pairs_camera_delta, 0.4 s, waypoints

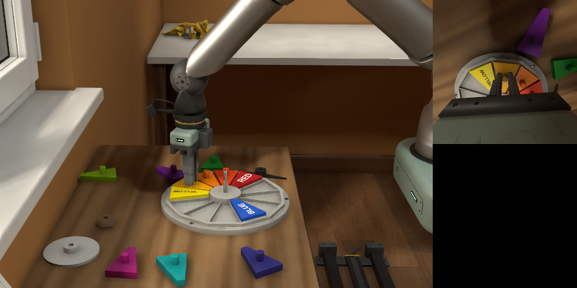R -54 72 1354, 0 93 37, 34 -35 88, 13. Base. Camera 603, 0 -93 -37

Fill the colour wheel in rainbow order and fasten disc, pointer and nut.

position x=-1 y=-3 z=-1 grip=+18 | base forward=+0 left=+0 turn_left=+0.0
